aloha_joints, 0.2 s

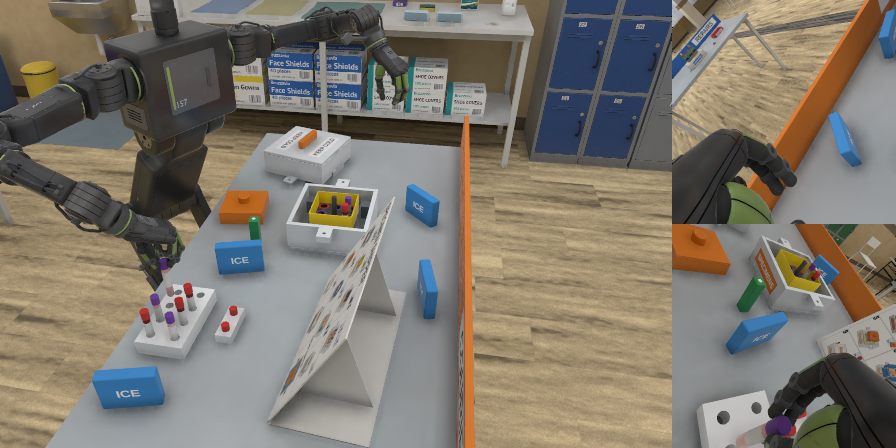R joints 83 79 -92 92 124 -66 -71, 423 -377 155, 0 0 -100, 28 96 0, 11, tips 15 34 124, 24 59 125, 6 60 125, -10 40 59, -21 41 54. L joints 86 81 -69 111 77 -74 30, 468 388 296, 0 0 -100, -100 0 0, 30, tips 15 -24 125, 23 -69 126, 6 -69 125, -10 -40 66, -22 -39 59. Torso joints 469. Base. Camera 1288 -823 865, -53 63 -57, 77 64 -1
[1.504, 1.410, -1.210, 1.932, 1.342, -1.290, 0.531, 0.31, 0.015, -0.024, 0.125, 0.023, -0.069, 0.126, 0.006, -0.069, 0.125, -0.010, -0.040, 0.066, -0.022, -0.039, 0.059, 1.450, 1.375, -1.606, 1.597, 2.156, -1.148, -1.240, 0.11, 0.015, 0.034, 0.124, 0.024, 0.059, 0.125, 0.006, 0.060, 0.125, -0.010, 0.040, 0.059, -0.021, 0.041, 0.054, 0.469, 0.000, 0.000, 0.000]

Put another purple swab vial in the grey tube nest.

[1.503, 1.409, -1.210, 1.931, 1.342, -1.289, 0.530, 0.32, 0.015, -0.024, 0.125, 0.023, -0.069, 0.126, 0.006, -0.069, 0.125, -0.010, -0.040, 0.066, -0.022, -0.039, 0.059, 1.497, 1.334, -1.567, 1.678, 2.108, -1.156, -1.078, 0.00, 0.016, 0.042, 0.122, 0.023, 0.056, 0.124, 0.006, 0.057, 0.124, -0.010, 0.041, 0.057, -0.021, 0.041, 0.053, 0.469, 0.000, 0.000, 0.000]
